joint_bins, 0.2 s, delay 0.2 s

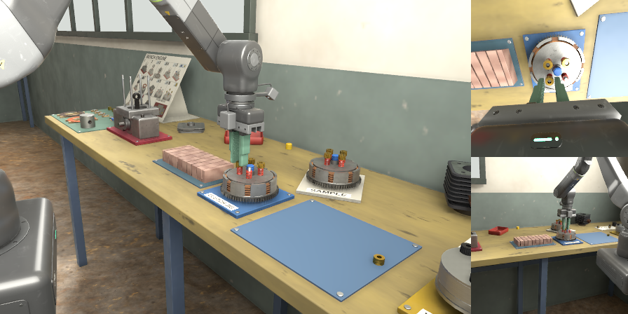R joints -27 49 82 0 48 12, 562 185 88, 0 0 -100, 26 -97 0, 20. Torso joints 472. Base. Camera 215 -562 360, 39 87 -31, 91 -41 2

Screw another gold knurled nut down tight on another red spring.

128 128 127 128 129 128 1 128 128 128 128
